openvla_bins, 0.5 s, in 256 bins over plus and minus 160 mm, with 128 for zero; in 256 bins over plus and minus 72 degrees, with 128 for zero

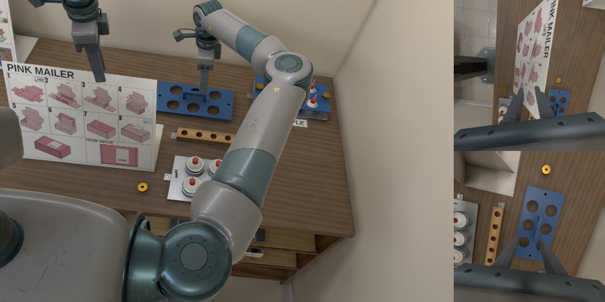R -79 -229 1112, -12 54 83, -1 -84 55, 56. L -323 -202 836, -11 54 83, -20 -84 51, 30. Base. Camera 950, 12 -54 -84

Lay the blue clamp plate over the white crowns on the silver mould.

118 130 149 127 130 131 112 128 128 128 128 128 128 60 128 128 128
